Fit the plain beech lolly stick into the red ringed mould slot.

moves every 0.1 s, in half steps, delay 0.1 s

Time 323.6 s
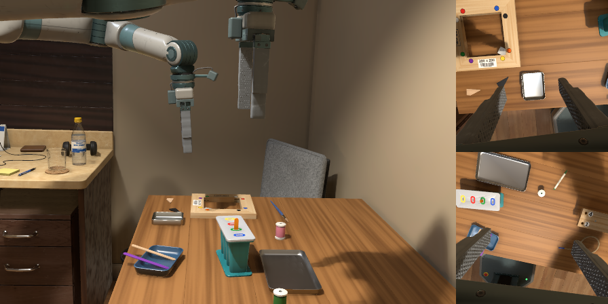C512 R508532478500600500514500401128e462481409 L469576596510599501511500401068e395491643

R500496472 L447556403497512456483
R503496471 L446556400497512458500
R503498469 L446558400495512457500
R502500473 L448558401495512457500e491576490
R501500475 L448560401496514455500
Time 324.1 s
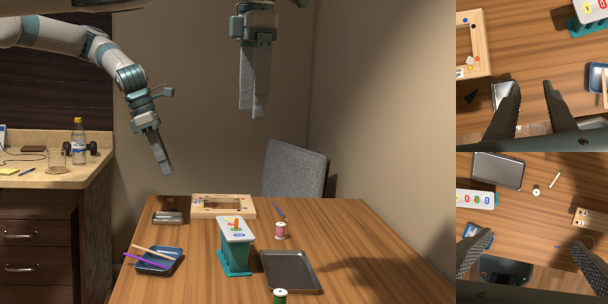C512 R509531473500600500514500401128e460479404 L458589576540592498502497400036e387502646

R499498480 L450560402497514456500
R499498485 L449560403498512454500
L451560404496512454500
L448562405496512454500e479632454
L450562408498512454500
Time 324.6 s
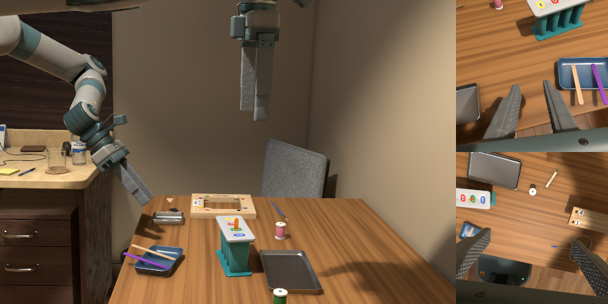C512 R509532470500600500514500401128e460479402 L447603555567574491492496400036e385526641

L449562410500512455500
L454556418500512460500
L460548431500510466500e472590449
L468536449499508474500e481562461
L476526463499506480500
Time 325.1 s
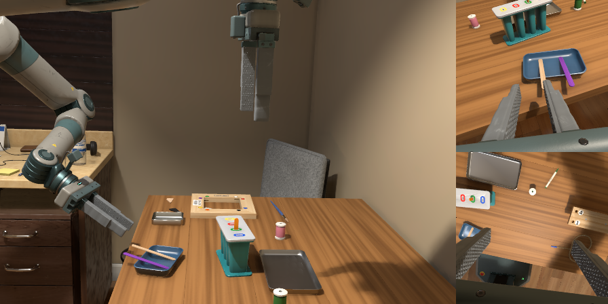C512 R509532470500600500514500401128e460479402 L438615538584552485483499401036e379551629

L485514477
hold
L497500497
L498500499
hold
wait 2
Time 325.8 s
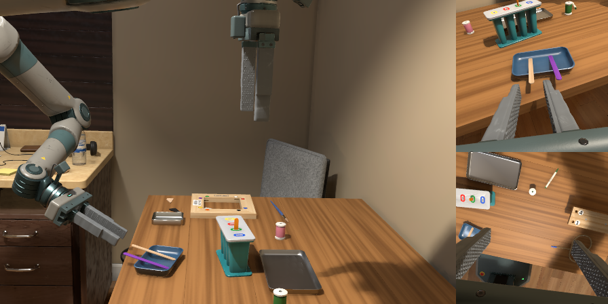C512 R509532470500600500514500401128e460480402 L435618534587547483481500402036e377557625

hold
R495496496
L498496499
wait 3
L510506497
L521512495500502500500
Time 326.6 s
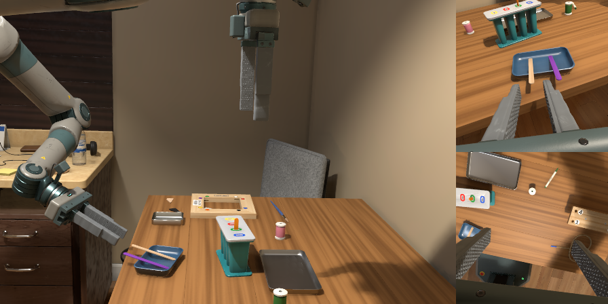C512 R509531469500600500514500401128e460479401 L435618534587547483481500402036e377557625

L533518493
L537518493
L537520493e527500487
L535518492e527500485
L530516494
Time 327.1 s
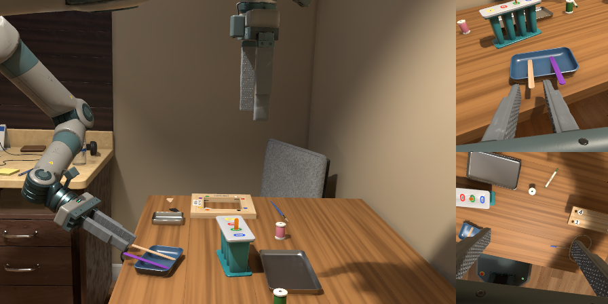C512 R509531469500600500514500401128e460479401 L442622533587546482480500402036e380558623

L521510495
L511506498
hold
hold
hold
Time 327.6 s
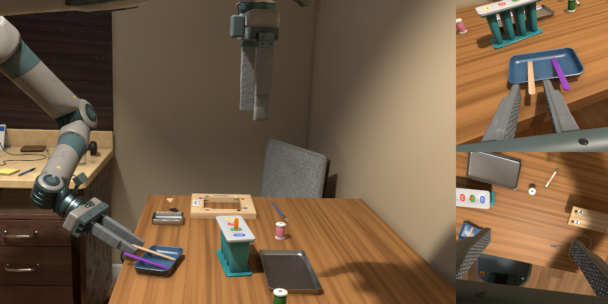C512 R509531469500600500514500401128e460479401 L447624532587547482480500402036e383558621

L498498499500500500464
hold
hold
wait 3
L500472500502502501500
L503444503504504501500e516468519
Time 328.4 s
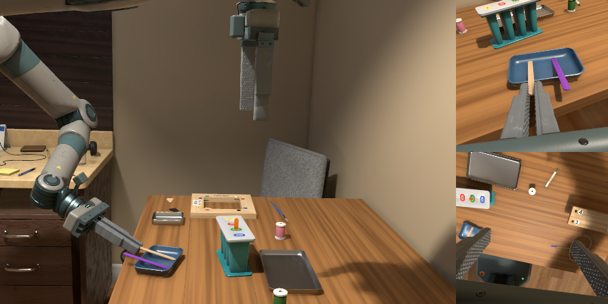C512 R509531469500600500514500401128e460479401 L447624532587547482480500402009e383558621

L514412509507510505500e531436537
L523396513511518511500e541408550
L534392517515526516500e549380557
L539398521518532520500e552362554
L545410523520534520500e552352550
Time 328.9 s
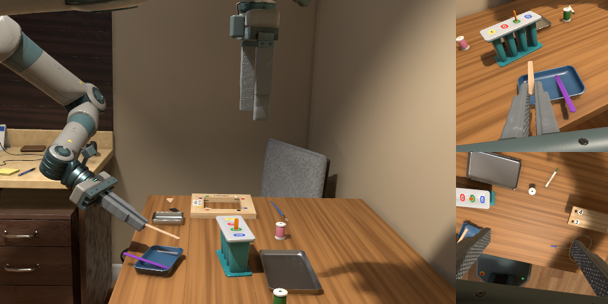C512 R509531469500600500514500401128e460479401 L450608535582553478471504404009e389544629

L547420522522534521500e551350539
L548430520522534521500e553348524
L551438517522536521500e553348512
L553446518521534523500
L554450516523534524500
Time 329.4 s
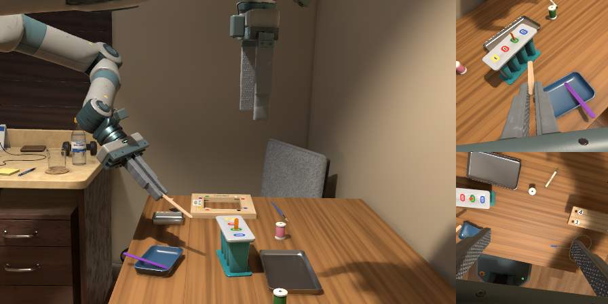C512 R509531469500600500514500401128e459479401 L461591539566568468447513416009e399513637

L554454514523534524500
L557456513524534522500e559360456
L560462512522534521500e557376445
L558466509521534523500e561380431
L560470506522532521500e562396423
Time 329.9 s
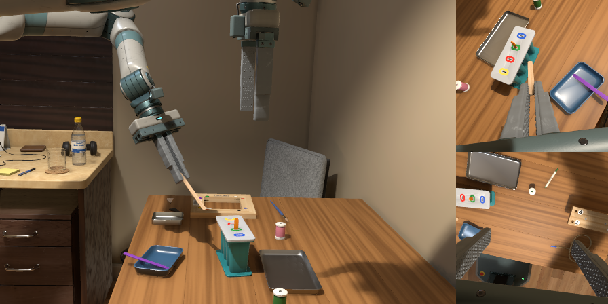C512 R509531469500600500514500401128e459479401 L473582543545583466425514435009e411483631

L561472504523530519500e558436426
L561478502523532519500e551486440
L560484499520534520500e546528453
L561490498519534522500e554544443
L559498497519534522500
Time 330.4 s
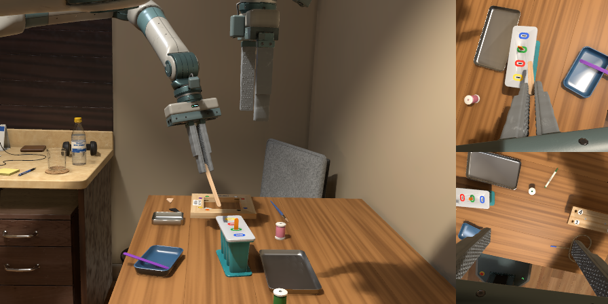C512 R509531469500600500514500401128e459479401 L487577544524593472410510457009e422471618

L558508494518532520500
L552518492517528517500
L539528493513520511500
L525534497509512505500
R496496500 L510528502
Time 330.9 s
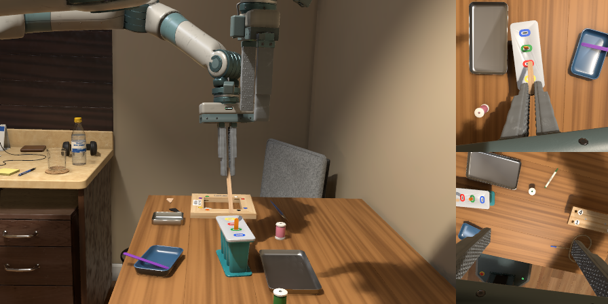C512 R509531469500600500514500401128e459479401 L500580543504598481402500479009e433480603

hold
hold
hold
L498500499
hold
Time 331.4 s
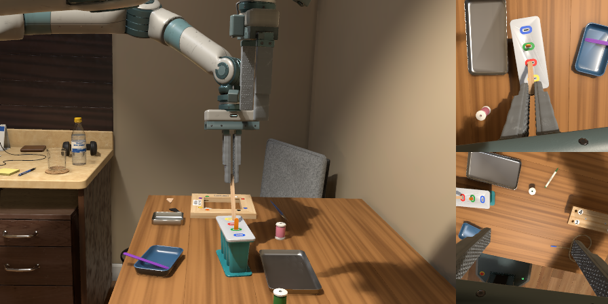C512 R509531469500600500514500401128e459479401 L501583544503598483402500481009e435483601

L498502499
L496506500
L493512502
L493512502500498500500
L495508502
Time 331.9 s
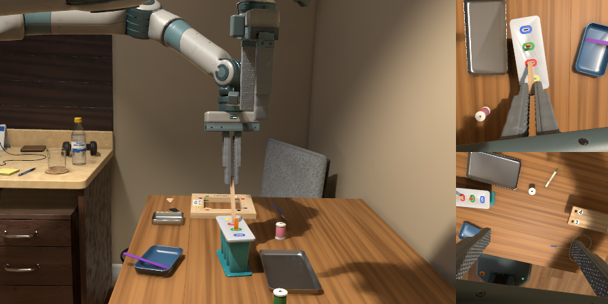C512 R509531469500600500514500401128e459479401 L501585544503598483402500481009e435483601

L497504503
L497504503502500501500
L497504503504500501500
L498502499510500502500e516496470
L500498489522500504500
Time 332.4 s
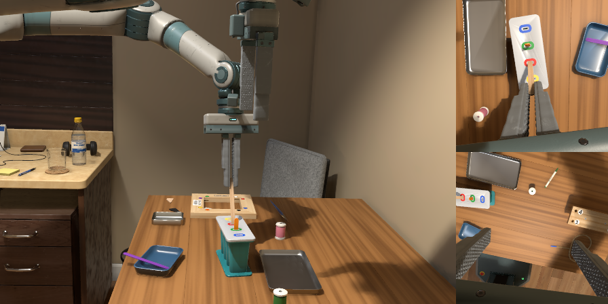C512 R509531469500600500514500401128e459479401 L501586544503598482402500481009e435484601

L502494479534500507500
L503494471542500508500
L503496469542500508500
L504498467540500507500
L503502471536500507500
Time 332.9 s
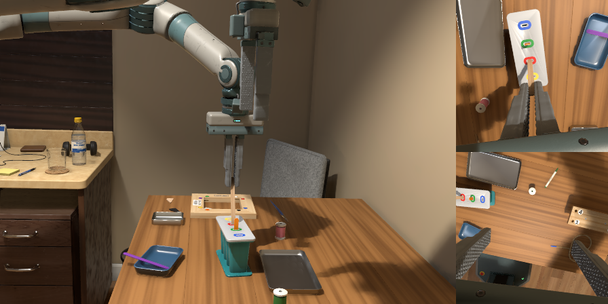C512 R509531469500600500514500401128e459479401 L502584540499600505402500481009e442479585

L502508473530500505500e524532402
L502510479522500504500e514534428
Le509530459
L498514495
hold
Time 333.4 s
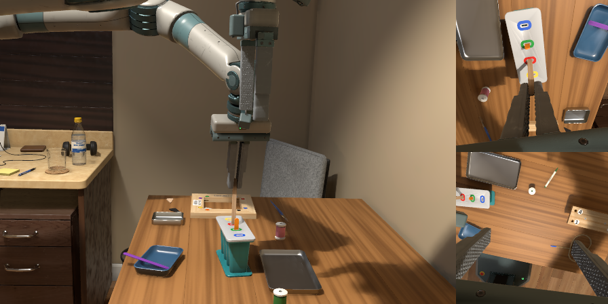C512 R509531469500600500514500401128e460479401 L503583535494596527402500480009e446481566

L496514499498500499500
hold
hold
L497502501
L497488501498500499500
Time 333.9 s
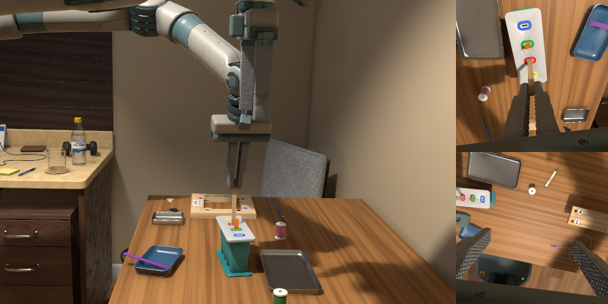C512 R509531469500600500514500401128e459479401 L503583535494596527402500480009e446482565

L495484507493500497500
L495480513486500497500
L492488521476502495500
L490496526468502494500
L490504532462500492500
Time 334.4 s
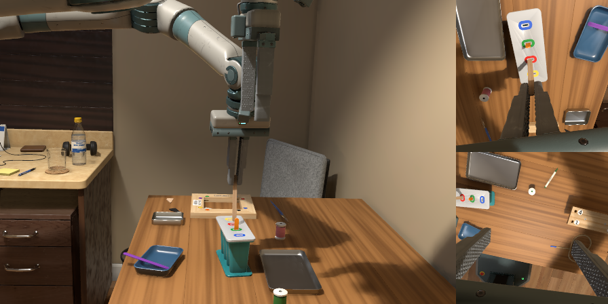C512 R509531469500600500514500401128e459479401 L503581536496598521402500481009e445479572

L492508533458500492500
L493510529460500493500
L493510525466500493500e469528580
L495508518478500496500
L495506507488500498500
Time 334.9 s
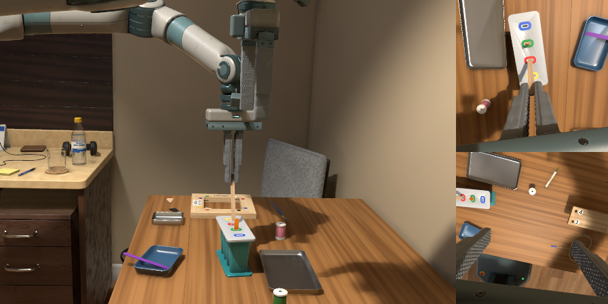C512 R509531469500600500514500401128e459479401 L501583543501600493402500481009e438483595

hold
hold
hold
hold
hold
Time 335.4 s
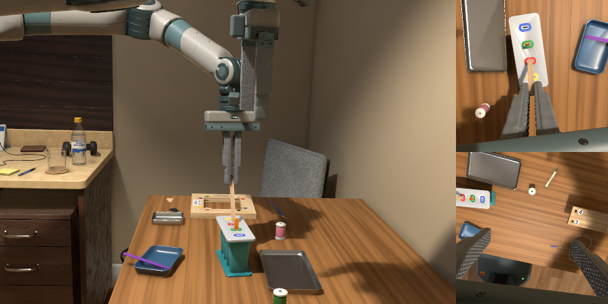C512 R509531469500600500514500401128e459479401 L501584543502599488402500481009e436484599

hold
hold
L496498500
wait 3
L497502503
L496506505
L496508505
L497506503
